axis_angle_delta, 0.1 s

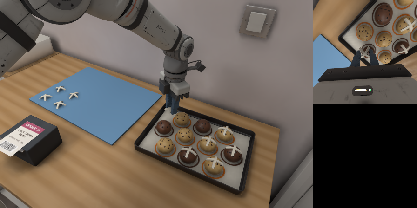R 703 -139 88, 0 0 -100, -54 -84 0, 26. Base. Camera 182 -363 558, 68 37 -63, 50 -86 4

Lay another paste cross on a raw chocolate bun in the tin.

position: 2.2 -5.2 -0.1; rotation: -0.10 0.05 -0.99 4.5; gripper: 2.3
base: 0.0 0.0 0.0
